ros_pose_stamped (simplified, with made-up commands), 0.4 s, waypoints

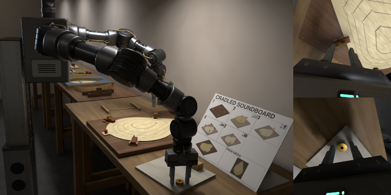R 524 -551 26, 0 0 -100, -100 6 0, 46. L 626 158 113, 1 0 -100, -77 -64 -1, 44. Base. Camera 165 -1447 593, 23 94 -26, 97 -23 4
right_pose: {position: {x: 0.5237, y: -0.5514, z: 0.0262}, orientation: {x: 0.687, y: -0.727, z: 0.001, w: 0.001}}
right_gripper: {position: 0.0463}
left_pose: {position: {x: 0.6255, y: 0.1579, z: 0.1130}, orientation: {x: -0.906, y: 0.422, z: -0.002, w: 0.002}}
left_gripper: {position: 0.0437}
base: {forward: 0.0000, left: 0.0000, turn_left: 0.000}

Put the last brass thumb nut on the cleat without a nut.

right_pose: {position: {x: 0.5238, y: -0.5515, z: 0.0265}, orientation: {x: 0.687, y: -0.727, z: 0.001, w: 0.000}}
right_gripper: {position: 0.0024}
left_pose: {position: {x: 0.6255, y: 0.1578, z: 0.1130}, orientation: {x: -0.906, y: 0.422, z: -0.002, w: 0.002}}
base: {forward: 0.0001, left: 0.0000, turn_left: 0.000}
